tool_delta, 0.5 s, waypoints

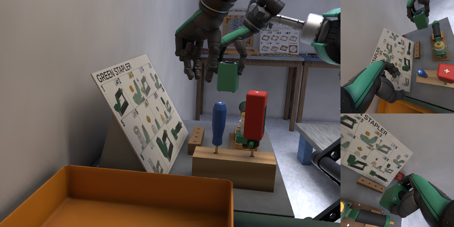R 180 155 1040, 1 100 1, -94 0 33, 52, tips 15 14 124, 21 80 125, 4 80 126, -12 80 122, -27 76 109. L 68 117 722, -2 99 -10, 44 -8 -90, 43, tips 15 -18 124, 24 -76 126, 7 -76 125, -10 -40 66, -22 -39 60. Base. Camera 1186, 1 27 96, 100 -2 0

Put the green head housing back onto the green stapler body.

R597444499500501485485t501535491i500481497m500489498r500494499l500500500 L500500499500500500501t500501500m500500500r500500500l500499499 B500500500
